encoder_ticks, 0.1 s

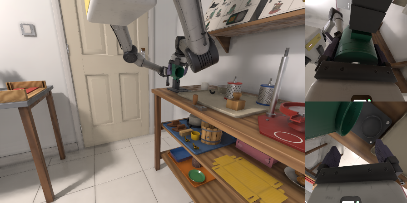R joints 34 -6 -60 88 30 -87 31, 423 178 886, 12 35 -93, 60 -77 -22, 93. L joints 26 37 -37 57 142 -92 68, 480 272 871, -9 -99 7, 100 -9 0, 82. Torso joints 406. Base. Camera -150 -565 953, 44 85 -29, 89 -46 0
2439,1979,1362,3046,2386,1060,2402,93,2347,2470,1626,2697,3667,1002,2826,82,406,0,0,2048

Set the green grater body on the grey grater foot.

2439,1978,1362,3046,2386,1060,2401,93,2348,2467,1626,2690,3666,998,2823,72,406,0,0,2048
